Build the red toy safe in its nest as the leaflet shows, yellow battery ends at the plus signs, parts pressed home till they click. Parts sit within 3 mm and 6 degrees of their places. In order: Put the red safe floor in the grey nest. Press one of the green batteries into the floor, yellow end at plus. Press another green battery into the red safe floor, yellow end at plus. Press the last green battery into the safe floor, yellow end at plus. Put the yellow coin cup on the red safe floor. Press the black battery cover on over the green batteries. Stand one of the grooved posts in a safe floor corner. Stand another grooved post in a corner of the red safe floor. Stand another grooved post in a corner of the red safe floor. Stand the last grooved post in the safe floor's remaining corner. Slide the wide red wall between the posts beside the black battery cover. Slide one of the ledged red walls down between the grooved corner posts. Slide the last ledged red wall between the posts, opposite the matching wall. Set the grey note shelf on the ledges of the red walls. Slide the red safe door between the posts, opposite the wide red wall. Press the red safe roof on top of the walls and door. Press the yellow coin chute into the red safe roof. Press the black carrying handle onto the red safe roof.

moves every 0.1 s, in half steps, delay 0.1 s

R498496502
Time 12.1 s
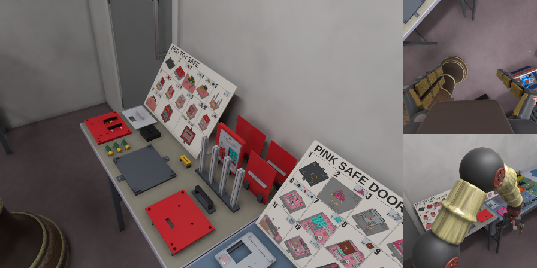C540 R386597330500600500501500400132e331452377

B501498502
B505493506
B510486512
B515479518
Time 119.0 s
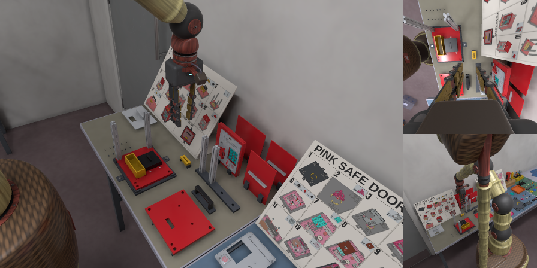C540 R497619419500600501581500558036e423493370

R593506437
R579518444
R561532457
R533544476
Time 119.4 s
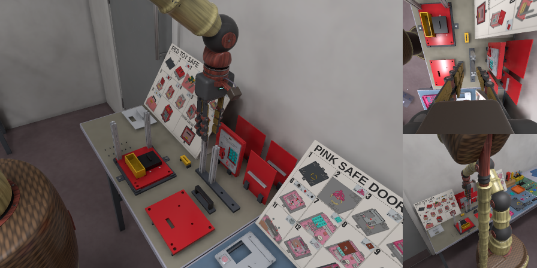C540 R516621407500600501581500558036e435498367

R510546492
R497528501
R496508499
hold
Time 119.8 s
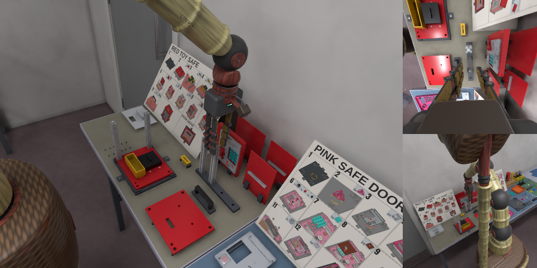C540 R520630404500600500581500558036e440502368

R497498498500502500500
hold
hold
hold
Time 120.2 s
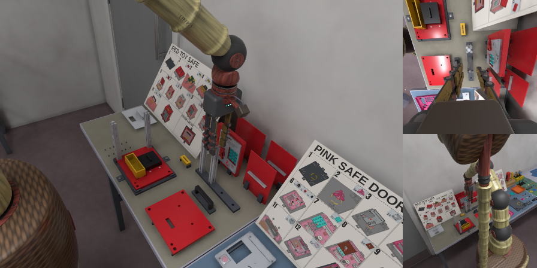C540 R520630404500600500582500557036e440502368

hold
hold
R497496501
hold
hold
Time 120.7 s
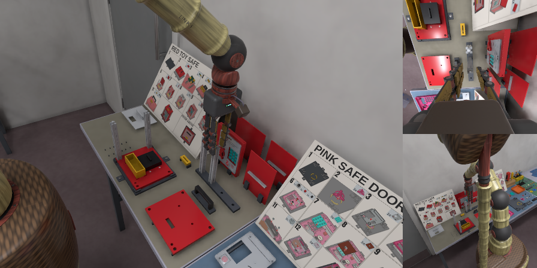C540 R520630404500600500582500557036e440502368

hold
R498510499500498500500
R498522499
R498528499
R498520499
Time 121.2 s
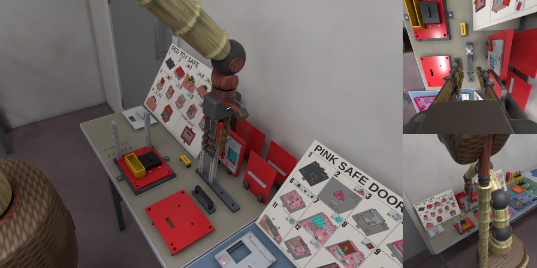C540 R520634404500600500581500558036e441504369

R497510498
hold
hold
R498496499500500500464
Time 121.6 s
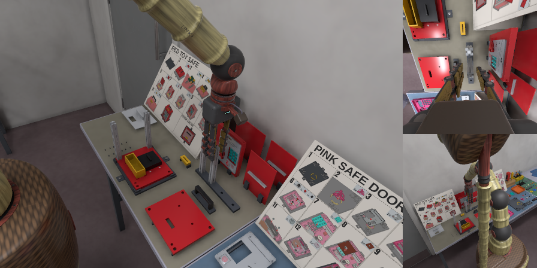C540 R520636404500600500581500558036e442505369

hold
hold
hold
hold
hold
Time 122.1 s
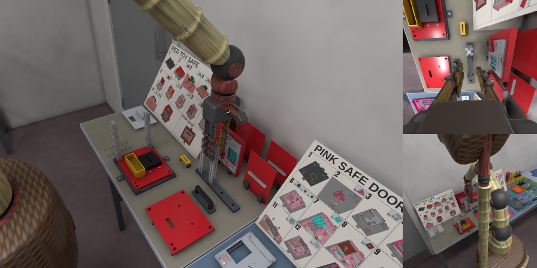C540 R520636404500600500581500558032e442505369

hold
hold
hold
hold
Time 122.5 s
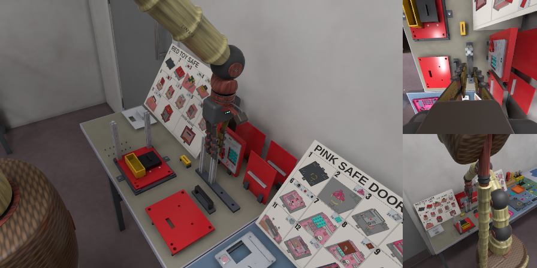C540 R520636404500600500581500558015e442505369

hold
hold
hold
hold
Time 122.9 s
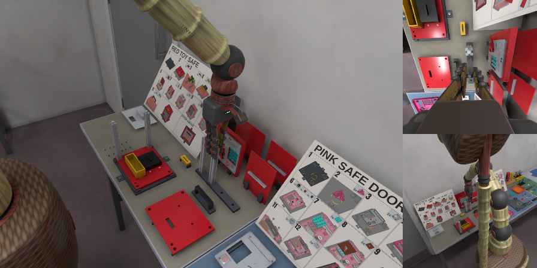C540 R520636404500600500581500558015e442505369

R498476499
R497454498
R478440493
R454442486
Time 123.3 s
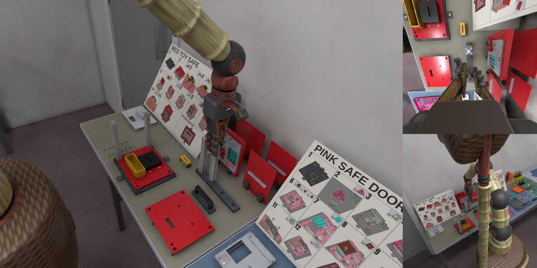C540 R520632404500600500581500558015e440503368

R429452481
R409466477
R398484479
R395498484
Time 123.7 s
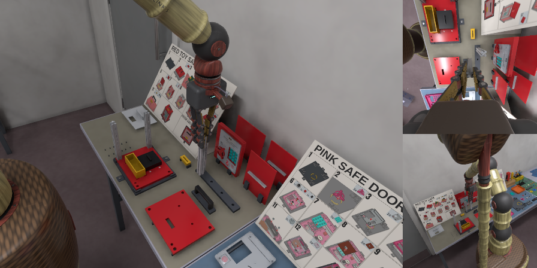C540 R507623401501600500581499558015e427494363

R392506488
R394504489
R394502486
R394502486
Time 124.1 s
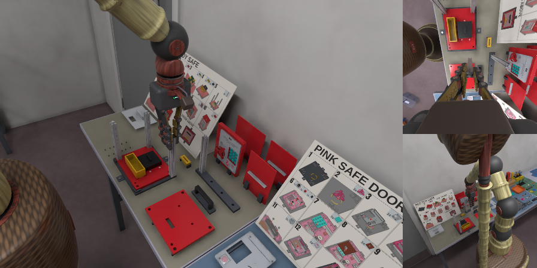C540 R485623398501600500581499558015e412488359

R401508486
R412514487
R443524491
R473530494
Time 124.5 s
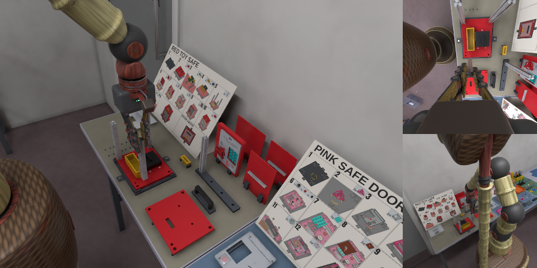C540 R464625395501600500581499558015e399485353

R493522496
hold
hold
hold
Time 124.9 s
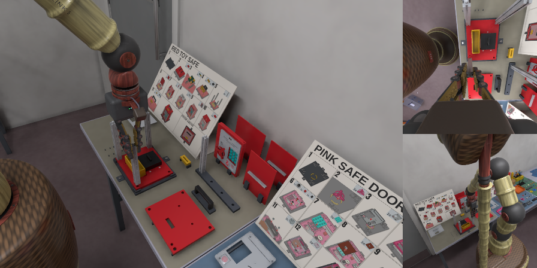C540 R461630395500600500581500558015e399486354

hold
hold
R501498498
R501498498
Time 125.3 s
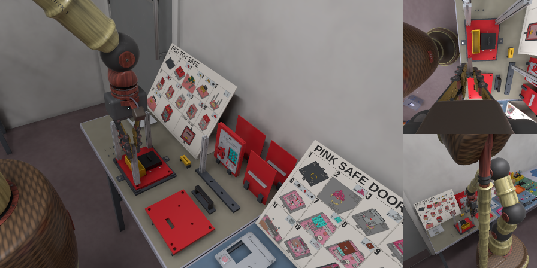C540 R460630395500600500581500558015e399486354

hold
hold
R499506497
R497512498
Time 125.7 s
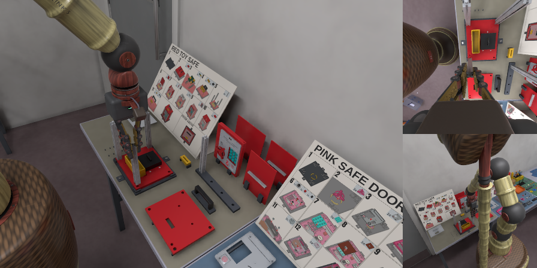C540 R461630395500600500581500558015e400486354

R497514498
R498508499
R499506497
R499506497
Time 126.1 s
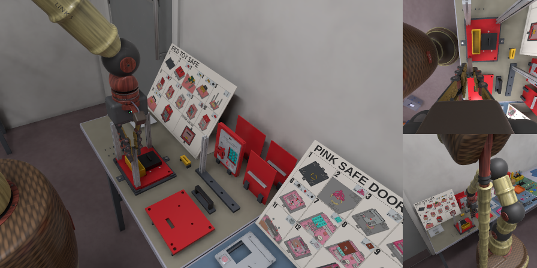C540 R460633395500600500581500558015e401487355

R499510497
R499512497
R498518496
R498524496
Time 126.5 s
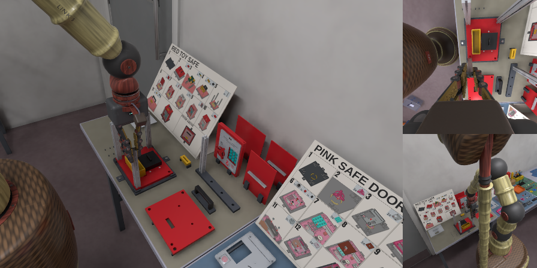C540 R461634395500600500581500558015e403488356

hold
hold
R497512498
R497502498
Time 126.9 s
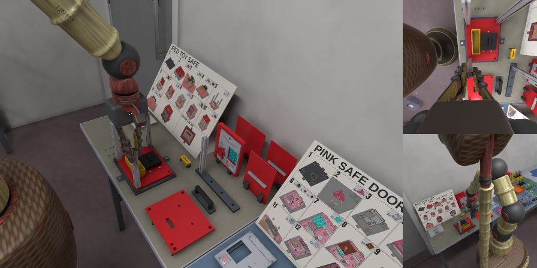C540 R461634395500600500581500558015e403488356

R498496496
R498494496
hold
hold
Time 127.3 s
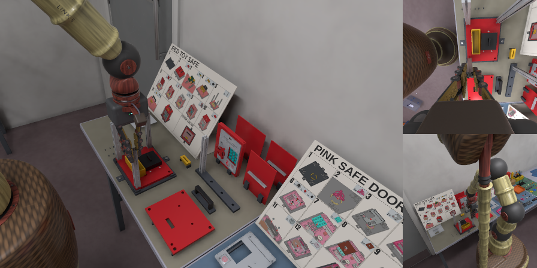C540 R461634395500600500581500558015e402488356

R498494496
hold
R498496496
R499500497502498501517
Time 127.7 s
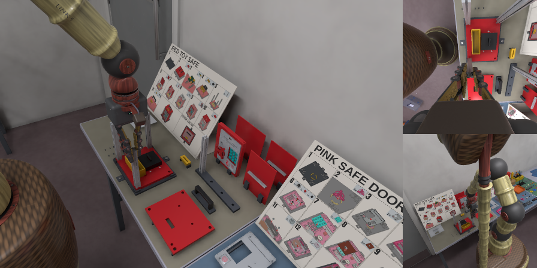C540 R461634395501600500581500558015e402487356

hold
hold
R497498498
hold
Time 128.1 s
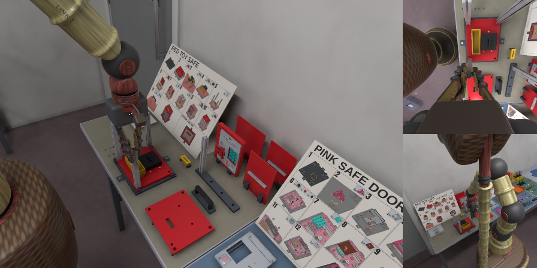C540 R461634395500600500581500559018e402487356

hold
hold
hold
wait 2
R499474497e487498491
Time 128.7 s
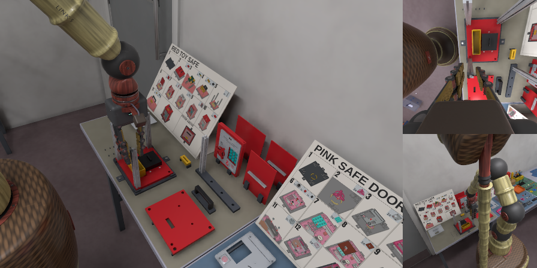C540 R460634395500600500581500559032e402487356

R501450498500500500504e475490483
R507438500e475488483
R518444505e492490494
R549458516e523498513
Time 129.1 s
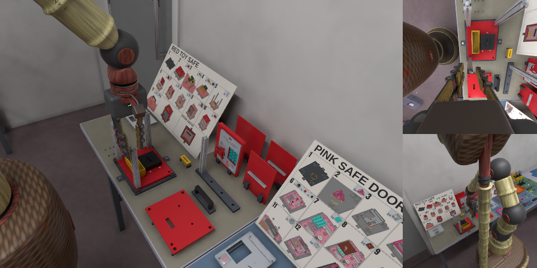C540 R461625395501600500581499559032e397485352

R579468529e550508529
R599480536
R605486537500502500500
R605492537
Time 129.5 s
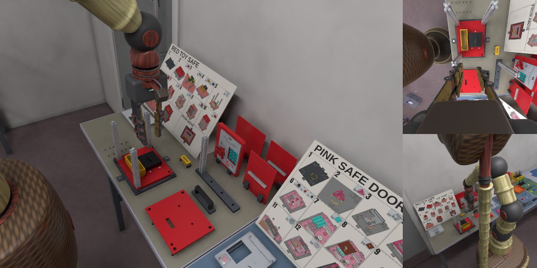C540 R478619402499600500581501559036e410488359

R604496539
R604502539
R601508537
R587520532
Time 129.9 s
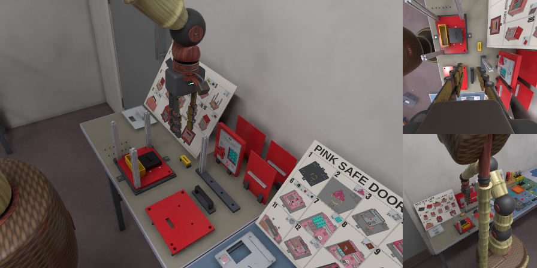C540 R498619410499600500581501558036e422493366

R566534523
R535544512
R511546502
R497528498
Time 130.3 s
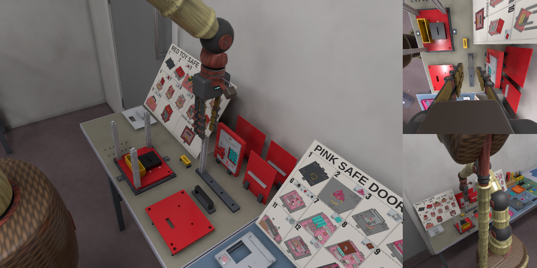C540 R513628415499600500581501558036e436502372

R497508498
hold
hold
R498510499
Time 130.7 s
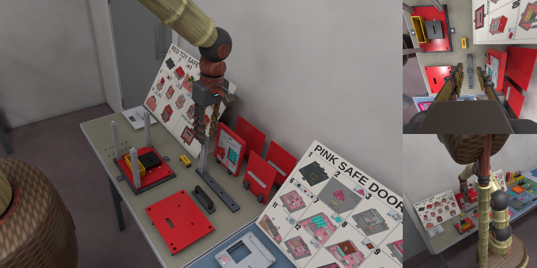C540 R512630415500600500581500558036e436502372

R498522499
R497528498
R498522499
R497512498
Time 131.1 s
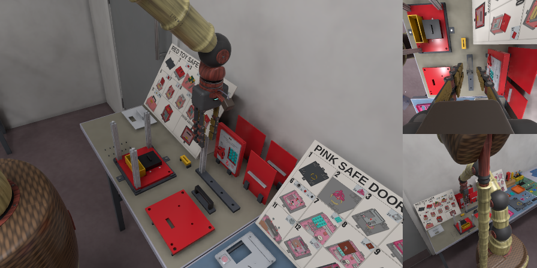C540 R513634415500600500581500558036e438504373

hold
hold
R499496497500500500464
hold
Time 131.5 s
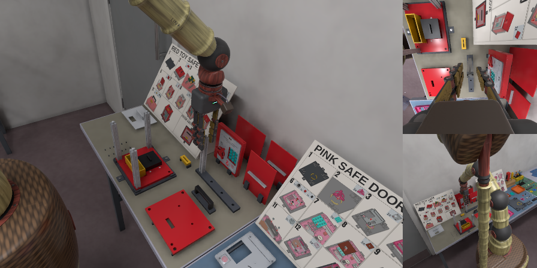C540 R512636415500600500581500558036e438504374

hold
hold
hold
hold
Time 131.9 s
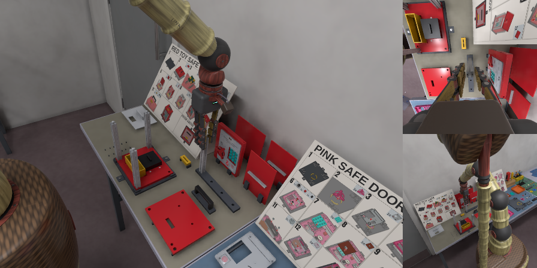C540 R512636415500600500581500558022e439504374

hold
hold
hold
hold
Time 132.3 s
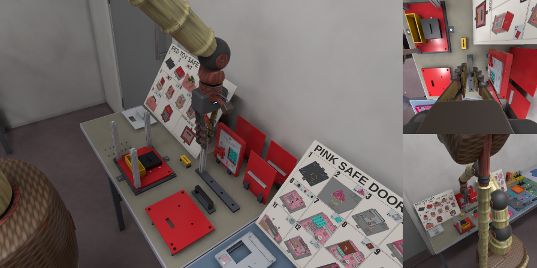C540 R512636415500600500581500558015e439504374

hold
hold
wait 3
R497496498
hold
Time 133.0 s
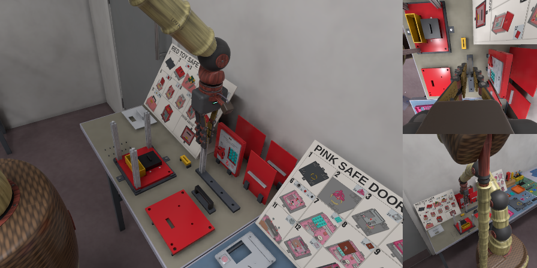C540 R512636415500600500581500558015e438504374

hold
hold
R498474499
R496454499
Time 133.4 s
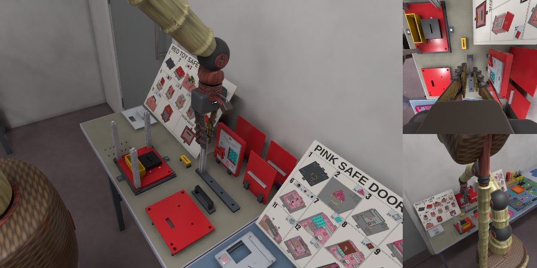C540 R512636415500600500581500558015e438504374

R476446496
R450456492
R421468488
R404480485
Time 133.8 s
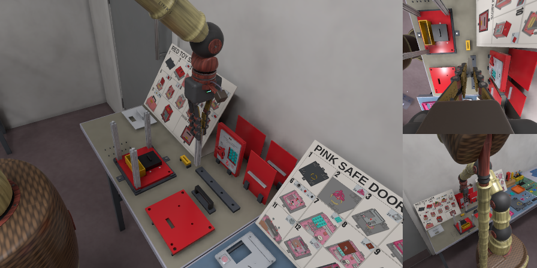C540 R505627415501600500581499558015e432499371

R399492485
R412500487
R442516490501502503500
R472528495
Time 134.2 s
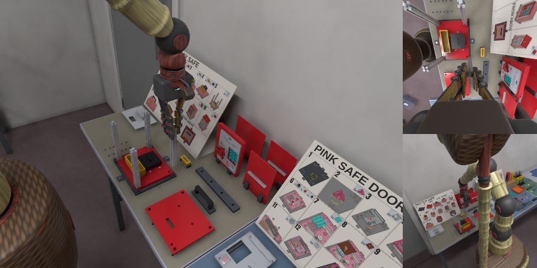C540 R485626412501600500582499558015e417492366

R492522497
hold
hold
hold
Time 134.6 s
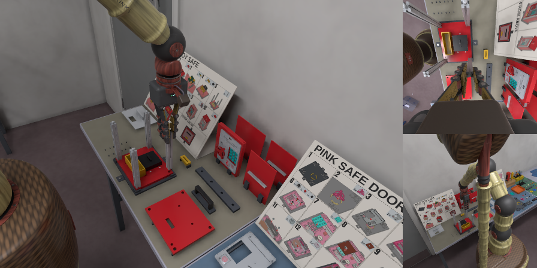C540 R484630412500600500582500557015e418493367

R498496496
hold
R499502497
R501508496
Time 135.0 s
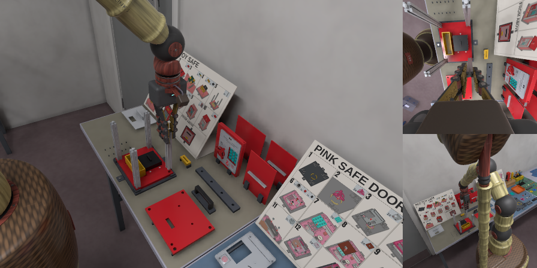C540 R484630412500600500582500557015e418493366

R499512494
R499510494
R499508497
R499506497
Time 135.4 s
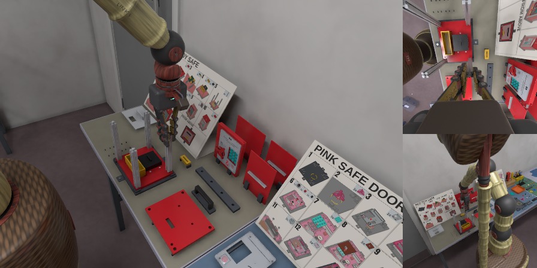C540 R484632411500600500582500557015e419494367

R499508497
R499510497500498500500
R499512497
R498518499
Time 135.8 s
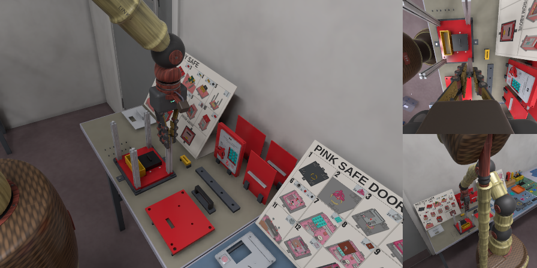C540 R484634411500600500581500558015e420494368

R497520498
R498520496
hold
hold
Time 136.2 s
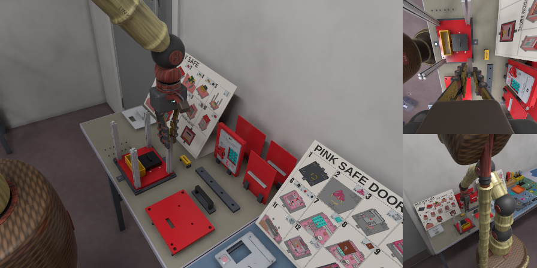C540 R485634411500600500581500558015e421495368

R496510495
R496500495
R496496495
R496492495
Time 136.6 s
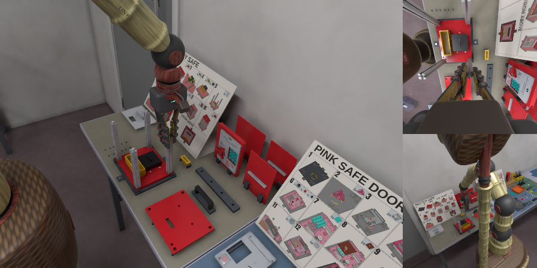C540 R485634411500600500581500558015e420495368

hold
hold
hold
hold
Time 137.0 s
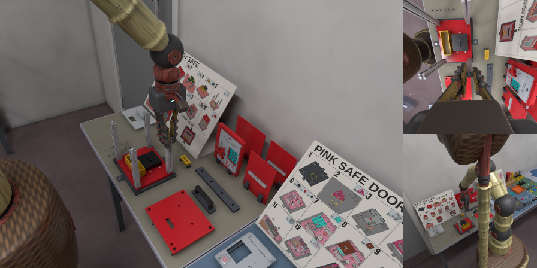C540 R484634411501600501581499558015e419494367

R499498497
R499500497499500502517
hold
hold
hold
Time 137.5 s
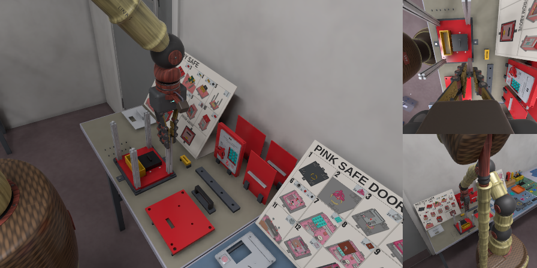C540 R484634411500600500581500558015e420494368

hold
hold
hold
hold
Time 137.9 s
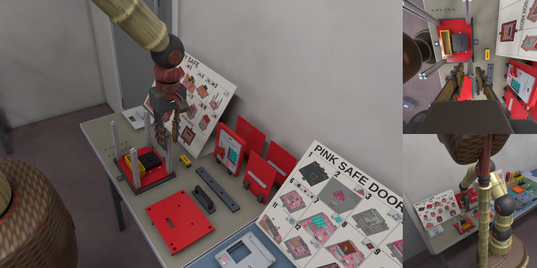C540 R484634411500600500581500558032e420494368

hold
hold
R499474497
R501450498502500501494
R507436500
